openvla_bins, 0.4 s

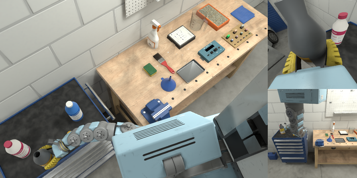R -467 366 1150, -81 56 18, -46 -79 40, 73. Base. Camera 1396, -1 -45 -89

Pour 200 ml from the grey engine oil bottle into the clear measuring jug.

128 128 128 128 127 126 177 128 128 128
